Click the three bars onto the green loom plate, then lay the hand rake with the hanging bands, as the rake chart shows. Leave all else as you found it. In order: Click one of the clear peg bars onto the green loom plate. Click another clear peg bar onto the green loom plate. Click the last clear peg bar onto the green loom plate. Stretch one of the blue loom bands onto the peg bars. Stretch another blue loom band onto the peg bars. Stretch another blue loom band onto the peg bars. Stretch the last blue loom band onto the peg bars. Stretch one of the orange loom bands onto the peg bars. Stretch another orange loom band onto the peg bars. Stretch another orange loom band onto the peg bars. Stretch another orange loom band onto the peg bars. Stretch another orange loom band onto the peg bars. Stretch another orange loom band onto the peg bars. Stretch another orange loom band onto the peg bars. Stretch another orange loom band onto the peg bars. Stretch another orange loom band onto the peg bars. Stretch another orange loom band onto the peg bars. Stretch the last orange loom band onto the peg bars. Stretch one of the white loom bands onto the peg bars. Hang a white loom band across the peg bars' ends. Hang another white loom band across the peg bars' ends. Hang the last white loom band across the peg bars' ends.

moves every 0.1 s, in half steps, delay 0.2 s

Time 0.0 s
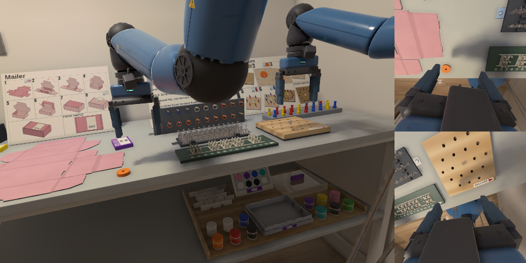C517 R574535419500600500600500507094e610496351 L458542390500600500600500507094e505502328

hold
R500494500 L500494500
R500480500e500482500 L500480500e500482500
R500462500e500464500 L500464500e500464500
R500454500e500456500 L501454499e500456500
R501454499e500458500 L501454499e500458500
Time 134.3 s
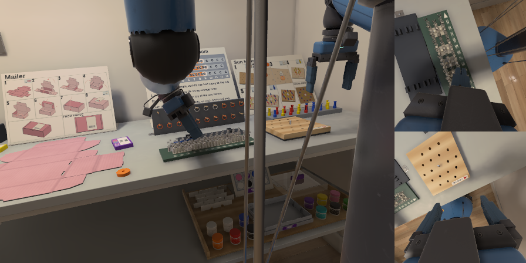C517 R594526413501599514600500498094e598495329 L497552405547588489478500403001e489495334

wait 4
L501500499499500499506
hold
L501500501500500500500
L503500506
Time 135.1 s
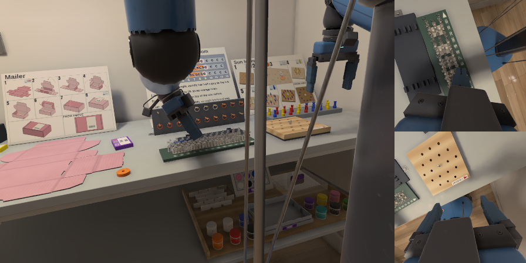C517 R594526413501599514600500498094e598495329 L497552405547588489478500403001e489495334

L502498509
L504498510
L504496510
L503494506
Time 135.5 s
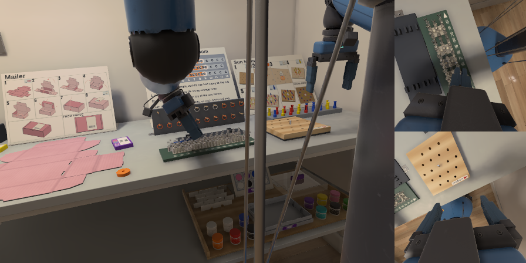C517 R594526413501599514600500498094e598495329 L497552405547588489478500403005e489495335

L501494501501504501500
L501496499505516509500
L502500496508528517500
L503502494509538522500
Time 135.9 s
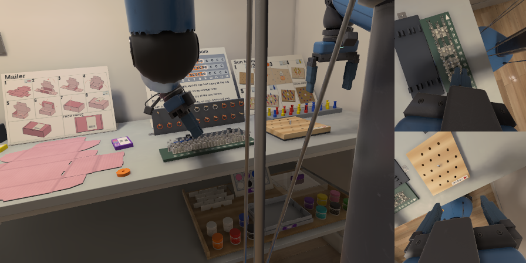C517 R594526413501599514600500498094e598495329 L498551407546588489476500403004e489495336

L502500496508538520500
L500496497505528514500
L497492500504508504500
L496494501505478493500
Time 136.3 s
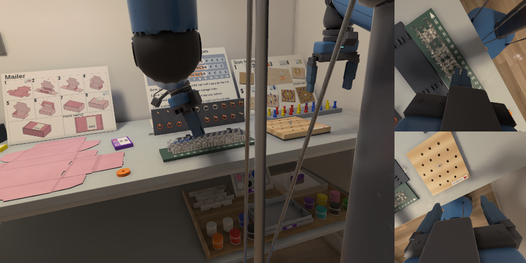C517 R594526413501599514600500498094e598495329 L498551406530594485452501412004e490495336

L491498502504456483500
L491498505502444476500
L490498507501438472500
L488498508499438466500
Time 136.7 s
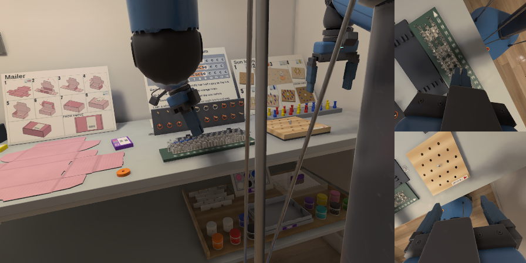C517 R594526413501599514600500498094e598495329 L497550406535593491463505407004e490495333

L487498507496442466500
L488498505493450466500
L490500504493464471500
L494506503496480484500
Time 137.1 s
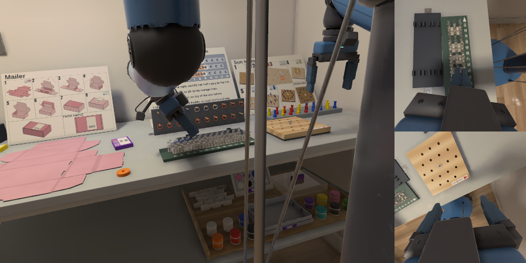C517 R594526413501599514600500498094e598495329 L495550408554584509505507400004e491495327

L499510501499492496500
L500512500
L500512500
hold
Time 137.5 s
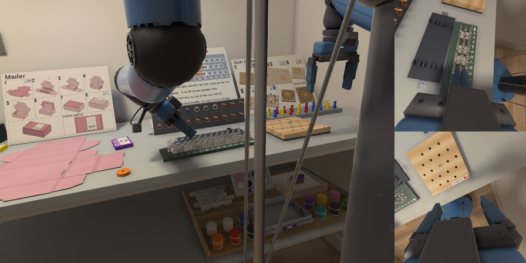C517 R594526413501599514600500498094e598495329 L493550409564574519529500404004e491495326

L500500500
L500492500
L500484500
L500480500
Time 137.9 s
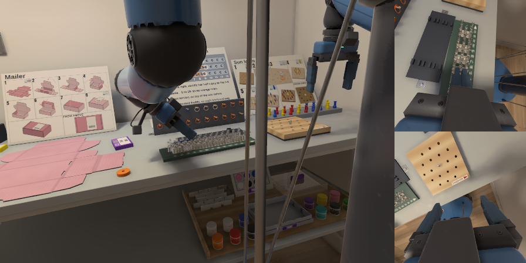C517 R594526413501599514600500498094e598495329 L493552409564574519529500404004e491495327

L500484500
L501492499
hold
hold
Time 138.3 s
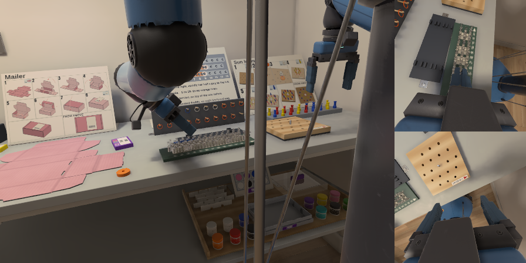C517 R594526413501599514600500498094e598495329 L493548409564575519529500404004e491495326

L498480504496494498495
L498462513489484500500
L496464525477468499500
L494476538468450497500
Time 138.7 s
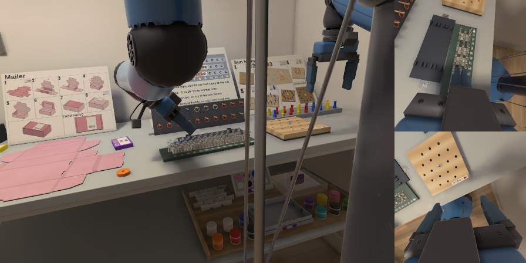C517 R594526413501599514600500498094e598495329 L493546409564575520531498405004e491495326

L491484544463442498500
L491486544465440497500
L490486542466438496500
L488486541469436496500
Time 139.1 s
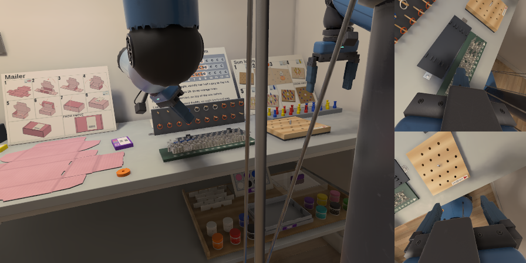C517 R594526413501599514600500498094e598495329 L492540416557579523561479423000e490495329

L488486541471436495500
L489488538472436493500
L489488538475436493500
L489488535476434492500
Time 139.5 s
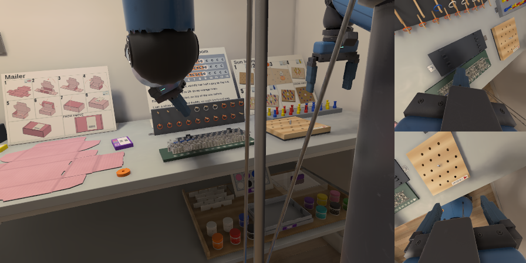C517 R594526413501599514600500498094e598495329 L490538425548583527585464461000e488495334

L489486535478434491500
L487486533481434491500
L489488532482432489500
L489486532484432488500
